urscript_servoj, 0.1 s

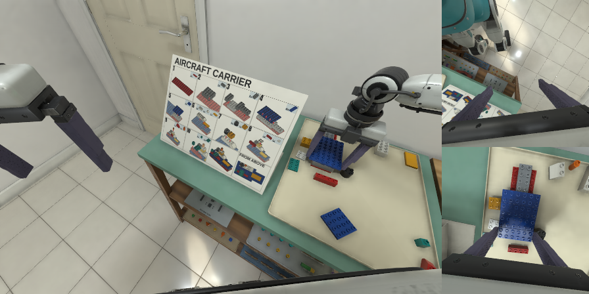R joints 103 66 -117 101 -88 75 67, 444 -374 45, 0 -1 -100, -55 -83 0, 95. L joints 132 61 -108 124 -63 95 -119, 338 251 244, 0 0 -100, 0 100 0, 128. Torso joints 335. Base. Camera 144 -6 499, 64 -6 -77, -9 -100 0
servoj([1.7945, 1.1464, -2.0355, 1.7586, -1.5320, 1.3011, 1.1731]) # right
rq_move(66) # right
servoj([2.3057, 1.0596, -1.8892, 2.1594, -1.1003, 1.6568, -2.0771]) # left
rq_move(0) # left
set_torso([0.335])
set_base([0.000, 0.000, 0.0000])

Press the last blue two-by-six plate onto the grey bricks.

servoj([1.7534, 1.1325, -2.0465, 1.7359, -1.5425, 1.2567, 1.1668]) # right
rq_move(88) # right
servoj([2.3015, 1.0480, -1.8902, 2.1479, -1.0995, 1.6556, -2.0788]) # left
set_torso([0.334])
set_base([0.000, 0.000, 0.0004])
